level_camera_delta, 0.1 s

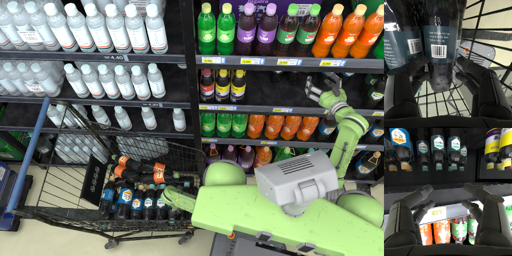R 435 1082 765, -22 25 94, -97 0 -22, 59, tips 18 -38 147, 18 38 146, -18 37 147, -18 -37 147. L -126 1807 455, 24 97 -2, 97 -24 -2, 52, tips 18 24 147, 18 -44 145, -18 -47 146, -18 24 146. Base. Camera 2432, -5 88 47, 100 5 0

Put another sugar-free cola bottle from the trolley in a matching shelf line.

R498500501500500500501t500500500i500501500 L507510499498500494481t500500498i500510500m500510500r500498498 B500500500
